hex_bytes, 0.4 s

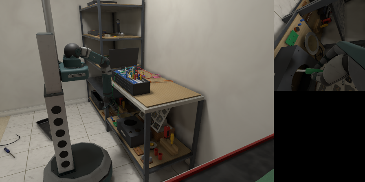R -192 858 1669, 48 88 -1, -5 4 100, 1, tips 14 34 124, 16 56 125, 7 44 65. Base. Camera 1339, 0 35 94, 100 0 0

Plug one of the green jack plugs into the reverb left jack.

7007E9642800800800FFF800800800800800800800800800800800800
